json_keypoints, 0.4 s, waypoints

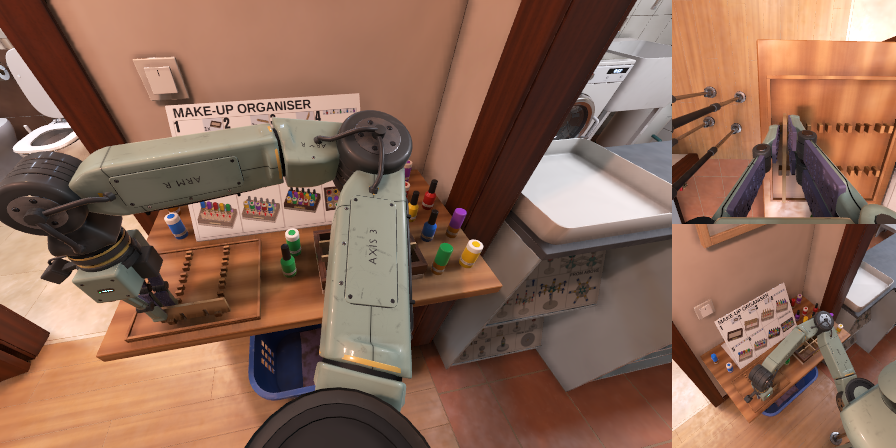R 462 307 56, 0 0 -100, 98 21 0, 10. Base. Camera 238 1 477, 72 1 -70, 1 -100 0
{"arm": {"points": [461.8, 307.4, 176.4, 447.1, 303.9, 56.4, 476.6, 310.1, 56.4]}, "base": [0.0, 0.0, 0.000]}

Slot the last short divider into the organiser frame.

{"arm": {"points": [461.7, 307.4, 185.5, 452.1, 304.9, 65.5, 471.6, 309.1, 65.5]}, "base": [-0.1, 0.1, 0.000]}
